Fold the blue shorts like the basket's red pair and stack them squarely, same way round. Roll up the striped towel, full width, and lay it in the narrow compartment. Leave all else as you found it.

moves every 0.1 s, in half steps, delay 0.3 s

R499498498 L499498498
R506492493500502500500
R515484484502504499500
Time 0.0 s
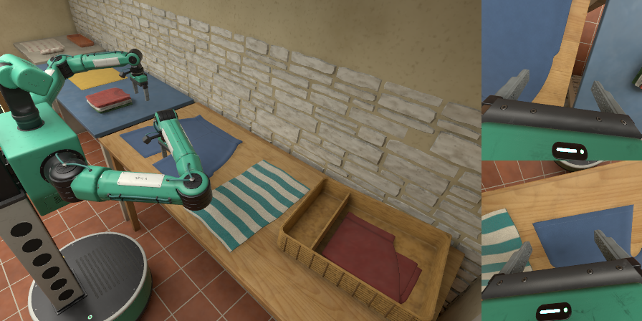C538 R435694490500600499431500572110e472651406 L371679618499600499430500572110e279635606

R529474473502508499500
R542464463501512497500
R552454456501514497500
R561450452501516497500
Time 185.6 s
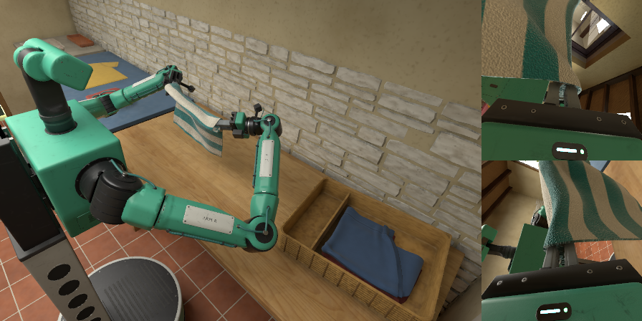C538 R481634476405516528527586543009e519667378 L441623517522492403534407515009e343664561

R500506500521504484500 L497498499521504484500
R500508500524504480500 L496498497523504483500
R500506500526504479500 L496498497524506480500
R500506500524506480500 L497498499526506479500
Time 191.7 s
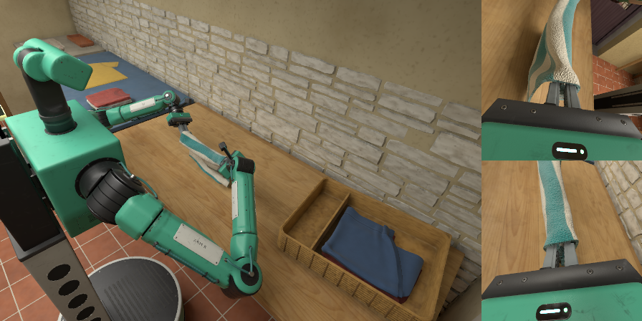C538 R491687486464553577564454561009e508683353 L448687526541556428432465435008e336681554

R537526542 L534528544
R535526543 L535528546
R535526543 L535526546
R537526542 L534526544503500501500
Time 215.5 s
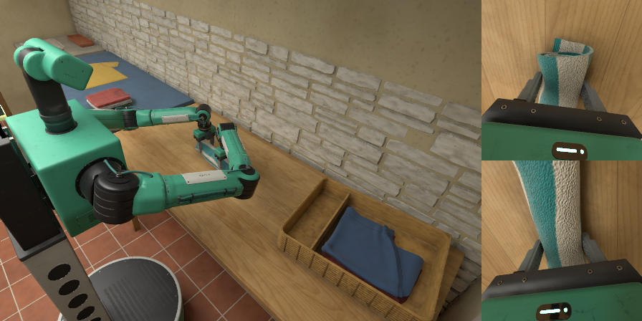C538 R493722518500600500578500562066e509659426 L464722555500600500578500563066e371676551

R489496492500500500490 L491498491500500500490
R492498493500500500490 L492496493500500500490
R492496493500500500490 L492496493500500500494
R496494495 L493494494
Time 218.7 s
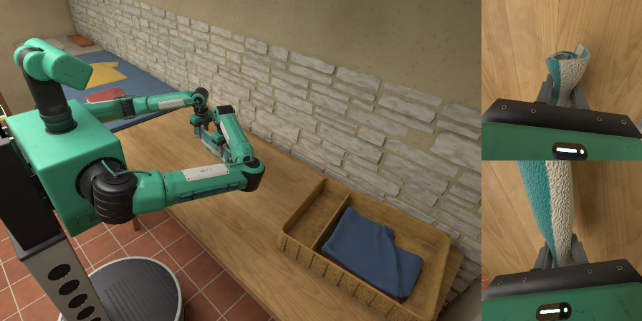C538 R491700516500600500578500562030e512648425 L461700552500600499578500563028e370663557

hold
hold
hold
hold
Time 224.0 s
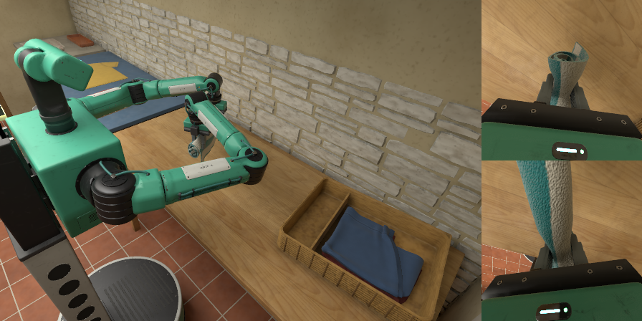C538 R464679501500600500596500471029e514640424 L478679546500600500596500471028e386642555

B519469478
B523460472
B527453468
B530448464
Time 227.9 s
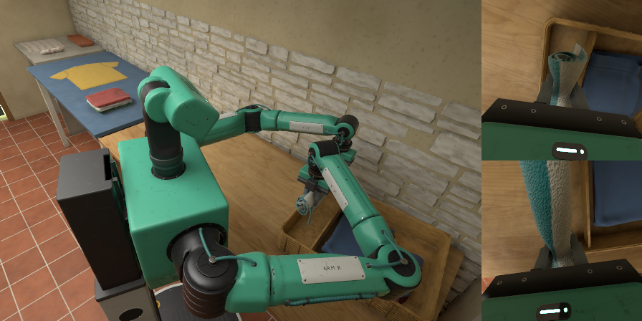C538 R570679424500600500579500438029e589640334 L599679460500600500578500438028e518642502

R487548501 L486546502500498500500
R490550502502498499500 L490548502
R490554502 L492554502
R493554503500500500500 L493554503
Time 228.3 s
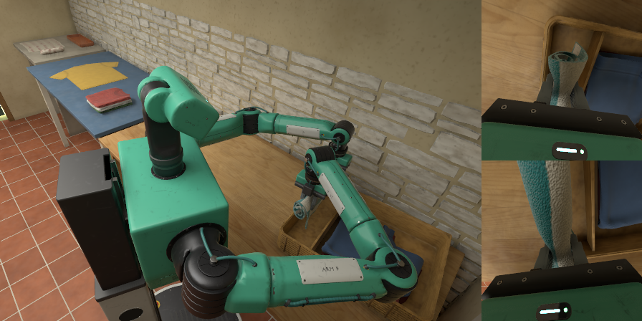C538 R569686424500600500579500438029e589643334 L597687461500600500579500438028e516645504

R495550503 L495550503
R498542501 L496542502
R497534499 L497532499
R499524498 L499522498
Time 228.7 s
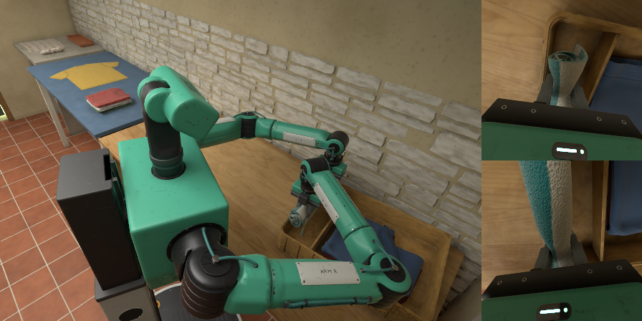C538 R567698425500600500579500439029e588649335 L596698462500600500579500439028e513651505

L499512498
R498502496
hold
hold
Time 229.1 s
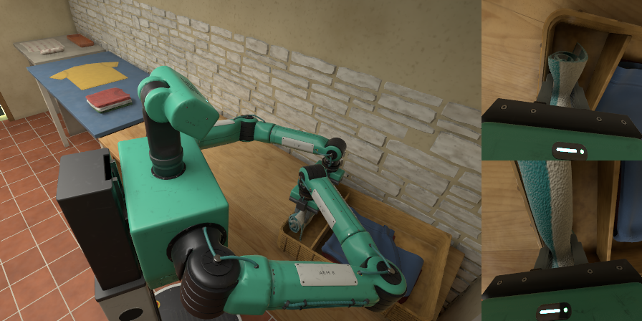C538 R567705425500600500579500439029e587653335 L596705462500600500579500439028e513654505

hold
hold
hold
hold
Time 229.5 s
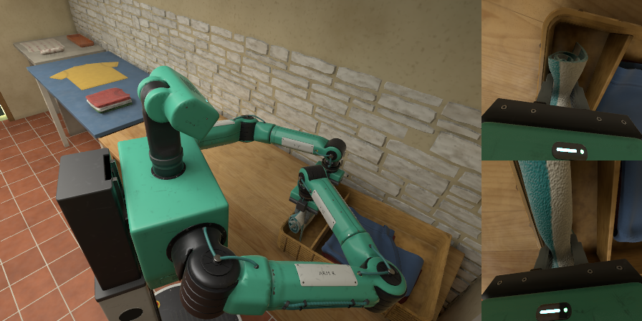C538 R567705425500600500579500439029e587653334 L596705462500600500579500439028e513655505

hold
R499506498 L499506498
R501514497 L501514497
R506518493 L504516494
R509514491 L508514489
R514510487 L514510487
R517508485 L517508485
R518508483 L518506483501500497500
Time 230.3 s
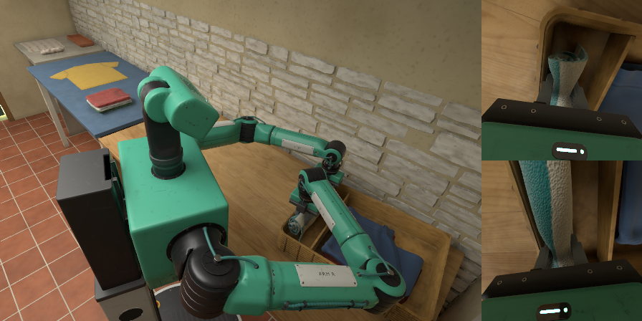C538 R568708425500600500579500439029e587655334 L596708462500600500579500439028e513656504

R518510483 L518508483
R517512483 L518512483
R517514485 L517514485
R516516486 L514516487
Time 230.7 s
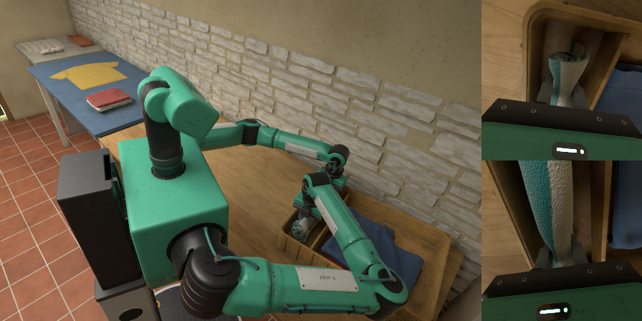C538 R571710422500600500579500439029e587655330 L600710459500600500579500439028e516656500

R512518488 L512518488
R507520492 L507520492
R504522494 L505520496500500500500
R501520497 L499520498
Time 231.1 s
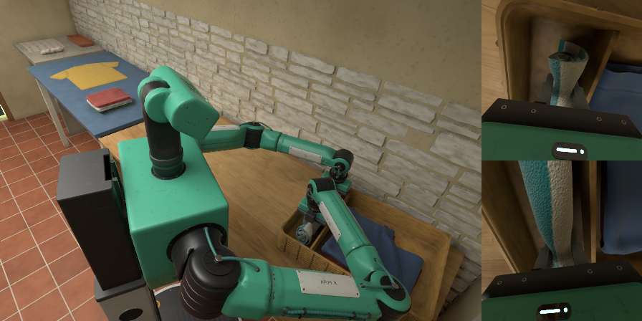C538 R575713419500600500579500439029e587656327 L604713456500600500579500439028e519658496

R499516498 L497516499
R498508501 L498508501
L498502501
R497500499
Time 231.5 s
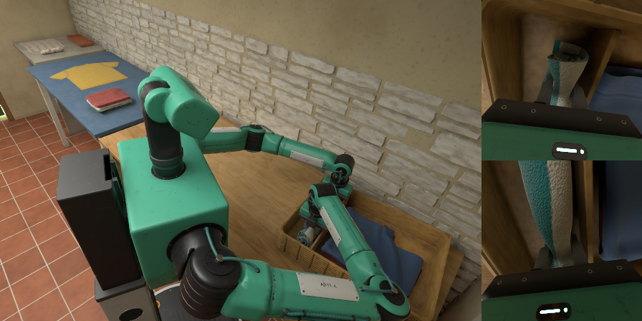C538 R577718418500600500579500439029e586659325 L605718454500600500579500439028e520659494

R497500499
hold
hold
R495500503500500500509 L495500503500500500510
R491498504500500500521 L491500504500500500522
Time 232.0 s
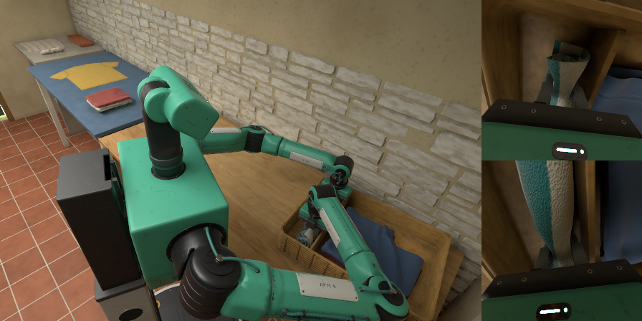C538 R577719418500600500579500439029e586659325 L605719455500600500579500439028e520660493

R488498508 L488498508
R488498508499500498513 L488496508500500500512
R488498508 L487496506
R488498508500500500512 L487498506500500500512
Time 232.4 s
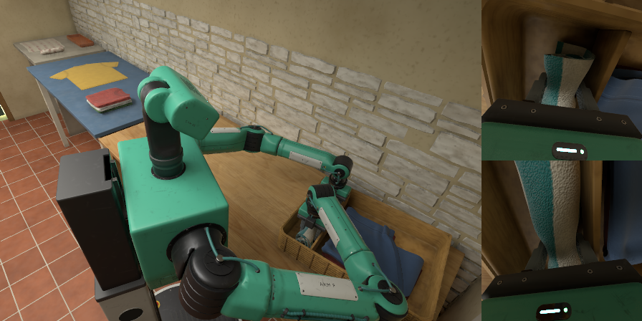C538 R575720418500600500579500439050e586659326 L604720455500600500579500439050e519660494

R486498509 L486498509
R488498508 L488498508
R491494504 L491494504
R496490500 L496490500
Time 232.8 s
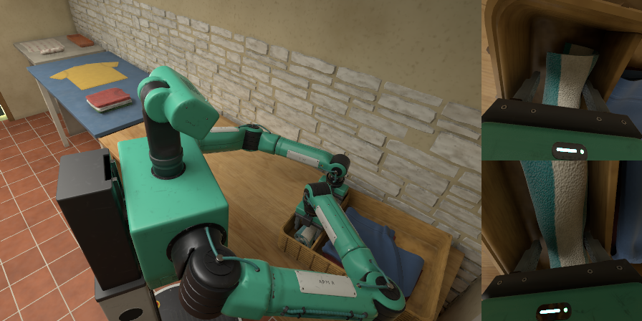C538 R573720420500600500579500439074e586660328 L602720457500600500579500439074e517660497

R499484498 L497482499
R499476498 L497476499
R497468499 L498468501
R497462499 L498462501
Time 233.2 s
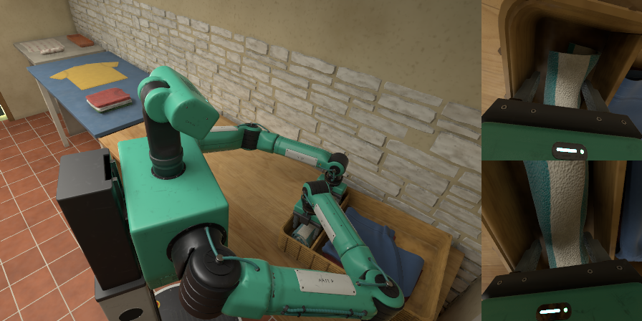C538 R572718421500600500579500439074e586660329 L601719458500600500579500439074e516660498

R499454498 L497454499
R499448498 L497448499
R497442499 L497440499
R497434499 L497434499
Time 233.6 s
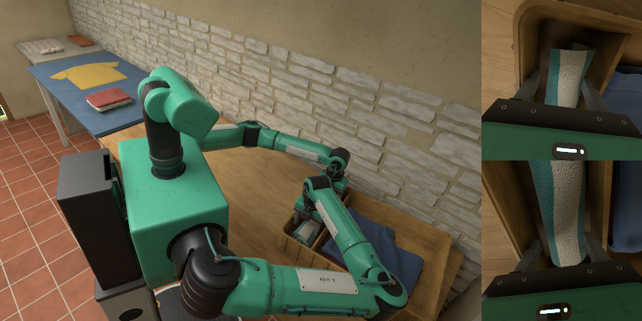C538 R572712421500600500579500439074e587657329 L601712458500600500579500439074e516658499

R497428499 L497428499
R498424501 L497426499
R497424499 L499422498
R497424499 L496422497
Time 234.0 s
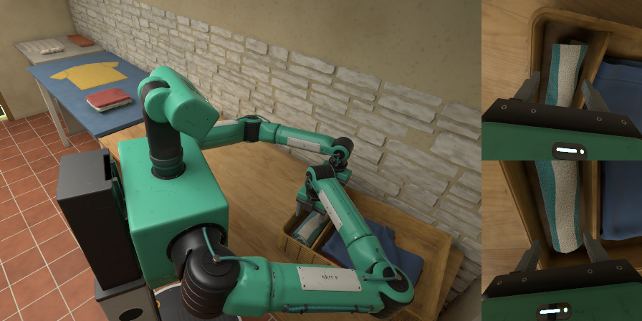C538 R572699421500600500579500439074e588651330 L601699458500600500579500439074e517652500

R497430499 L496430497
R499440498e504450505 L497440499
R497454499e504450503 L497454499
R497464499e501460502 L499464498e504472498
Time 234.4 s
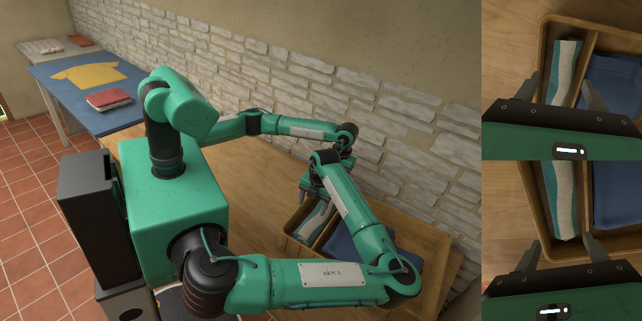C538 R572683421500600500579500439074e589643331 L601683458500600500579500439074e518644501

R497482499e501480497 L497480499
hold
hold
hold
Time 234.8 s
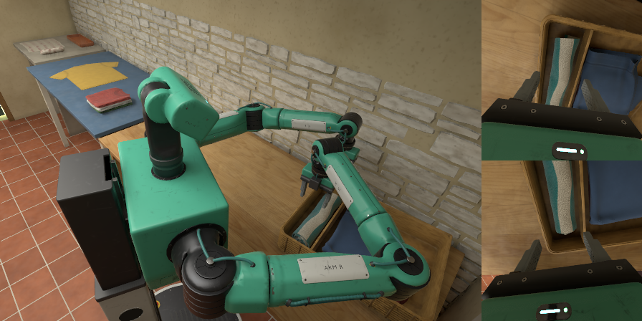C538 R572675421500600500579500439074e590634331 L601675458500600500579500439074e519639501

hold
hold
L496498497
L498500496
hold
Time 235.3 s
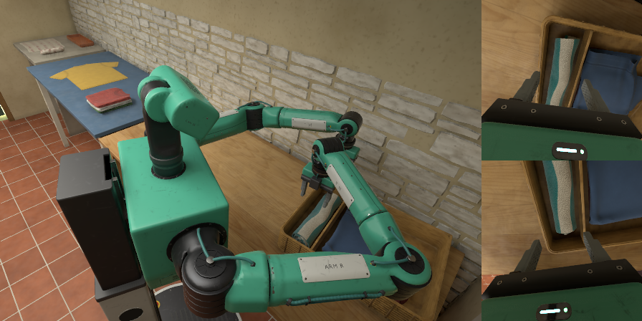C538 R572675421500600500579500439074e590633331 L601674458500600500579500439074e519637501

hold
hold
R489494496 L481494502
R481492491500500500503 L463492506502500499503
R468490488 L442490512e464488541
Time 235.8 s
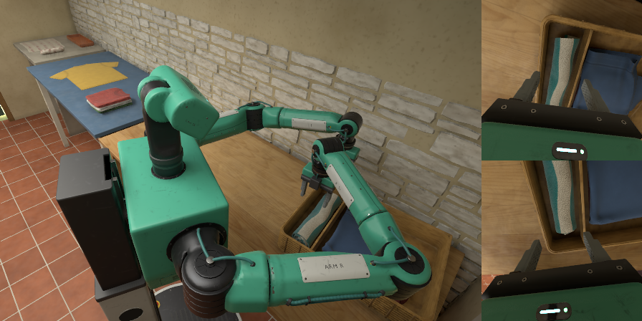C538 R572675421500600500579500439074e590633331 L601675458500600500579500439074e519638501

R461488487500500500504 L425488515500500500503e455482550
R453484484 L411484517e446490554
R450484483500500500503 L405484518498500501503e439486555
R450484482 L401484520e431486556
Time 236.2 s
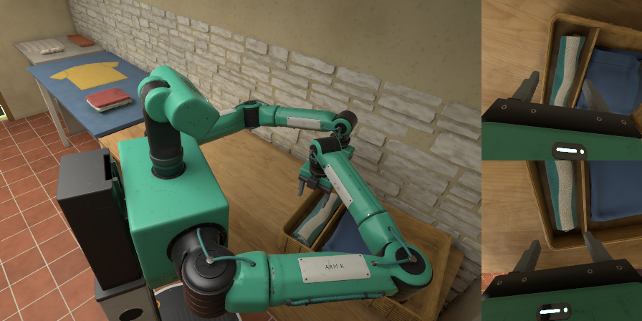C538 R569674420500600500579500439077e590632331 L594674459501600500579500439077e515637506

R450484482e500480500 L401484520
R450484482e500476500 L401484520
R447484481500500500505e499480503 L401484520501500502505
R447486481e500494504 L400484518e425478542
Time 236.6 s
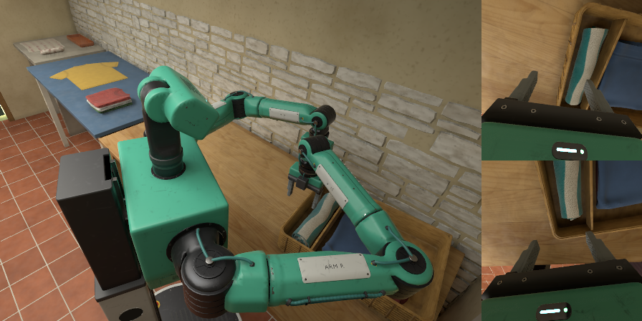C538 R559671417500600500579500439082e590631331 L575671463501600500579499439082e501634518

R450482482e499492507 L403482519e422466541
R454484482 L410482515
R457488483500500500503 L418488514500502500503
R467490487 L437490512
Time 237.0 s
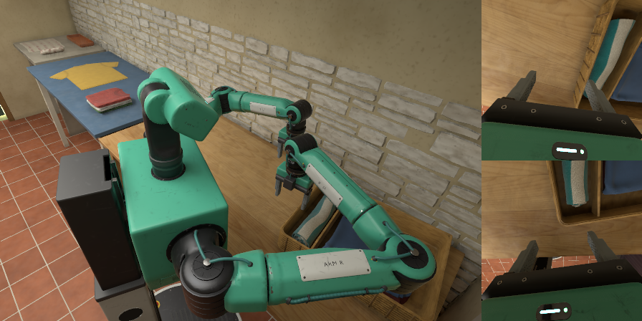C538 R548668413500600500579500439087e590627331 L555668467500600500579500439087e486632528

R478492490 L455492508
R488496493 L475494503
hold
hold
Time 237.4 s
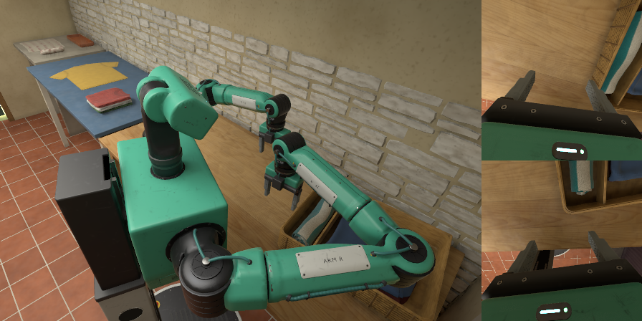C538 R540665410501600500579500439090e589624333 L538665471501600500579499438090e471629533

hold
hold
L498498496
hold
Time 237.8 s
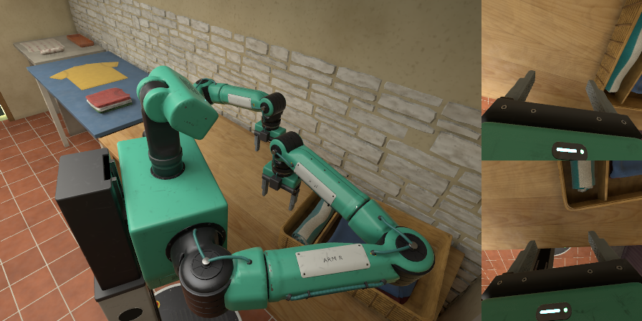C538 R538665409500600500579500439090e589624334 L535665472501600500579499438090e469629534

L500498496
hold
hold
hold
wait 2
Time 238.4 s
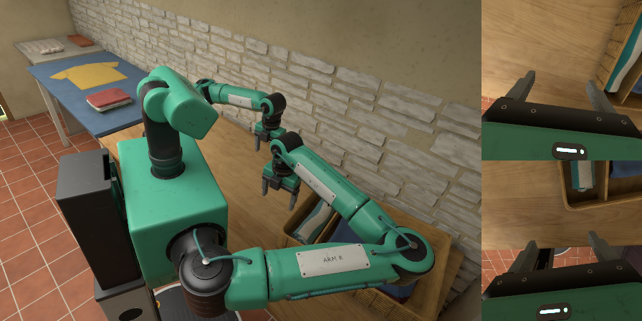C538 R538665409500600500579500439090e589624334 L535665471501600500579499438090e469629534

hold
hold
hold
hold
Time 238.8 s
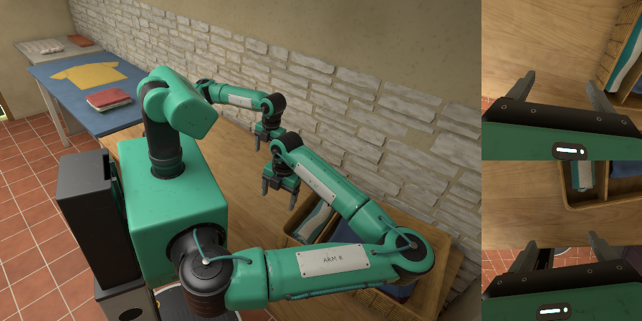C538 R538665409500600500579500439090e589624334 L535665471501600500579499438090e469629534

hold
hold
hold
hold
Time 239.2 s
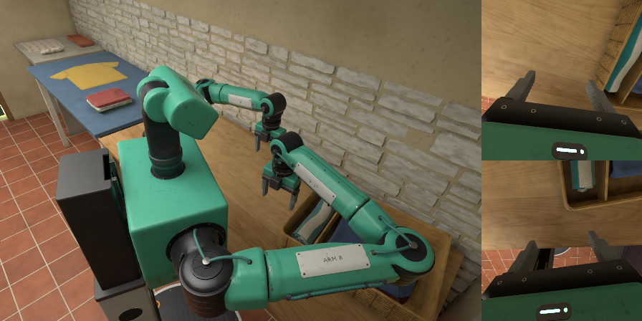C538 R538665409500600500579500439090e589624334 L535665471501600500579499438090e469629534

done
